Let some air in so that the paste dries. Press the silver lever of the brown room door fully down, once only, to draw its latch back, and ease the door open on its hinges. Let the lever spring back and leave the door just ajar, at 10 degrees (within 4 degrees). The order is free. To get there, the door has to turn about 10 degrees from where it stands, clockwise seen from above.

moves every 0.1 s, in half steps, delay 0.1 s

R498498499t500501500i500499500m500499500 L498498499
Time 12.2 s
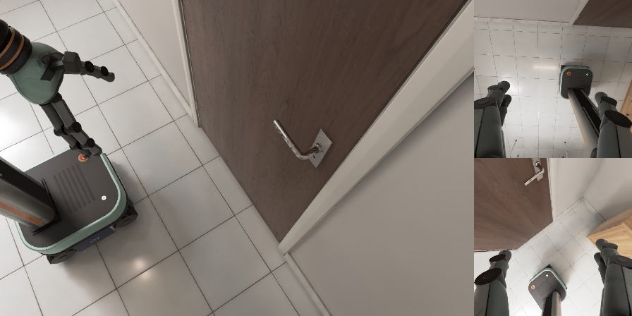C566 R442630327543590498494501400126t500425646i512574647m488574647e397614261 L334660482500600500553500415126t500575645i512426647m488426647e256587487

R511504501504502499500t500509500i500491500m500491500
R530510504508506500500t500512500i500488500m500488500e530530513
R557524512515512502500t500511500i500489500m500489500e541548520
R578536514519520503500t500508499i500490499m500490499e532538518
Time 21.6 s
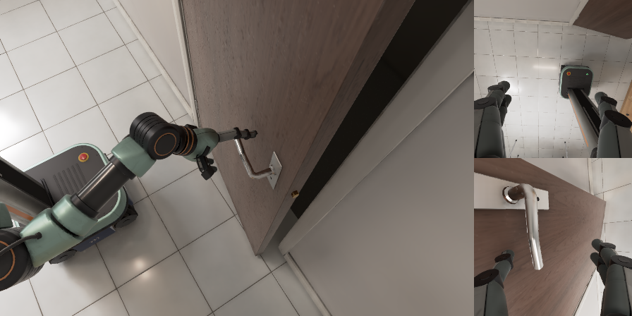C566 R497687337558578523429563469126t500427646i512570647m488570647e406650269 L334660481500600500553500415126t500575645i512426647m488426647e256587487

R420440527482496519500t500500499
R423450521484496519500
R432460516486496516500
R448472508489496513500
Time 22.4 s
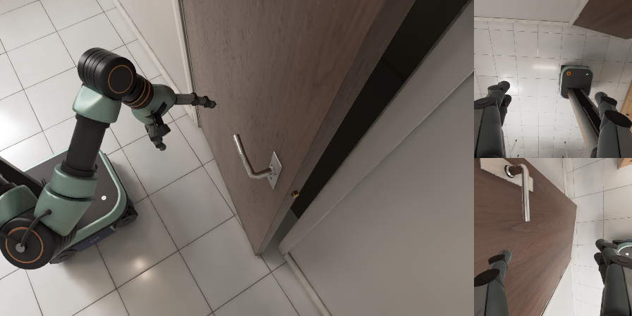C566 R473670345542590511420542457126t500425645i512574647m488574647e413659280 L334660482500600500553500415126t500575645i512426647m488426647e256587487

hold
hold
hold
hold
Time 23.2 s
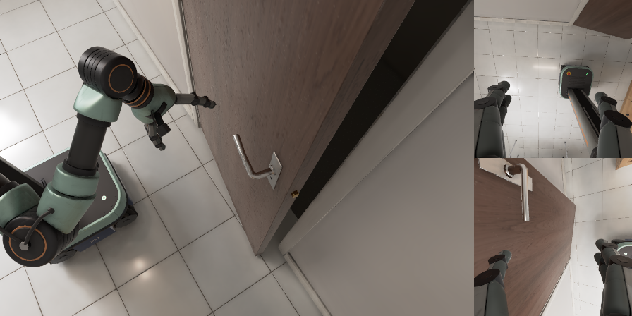C566 R473670345541590510420541456126t500425645i512574647m488574647e414660282 L334660481500600500553500415126t500575645i512426647m488426647e256587487

hold
hold
hold
hold
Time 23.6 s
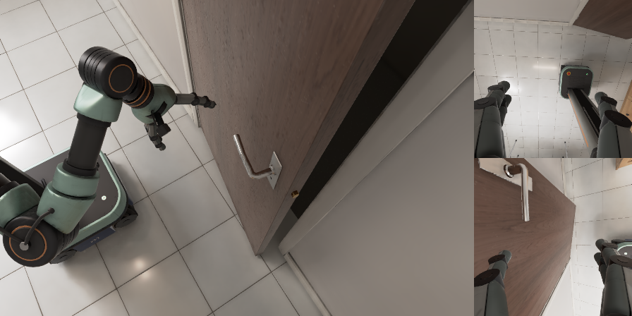C566 R473670345541590510420541456126t500425645i512574647m488574647e414660282 L334660481500600500553500415126t500575645i512426647m488426647e256587487

done
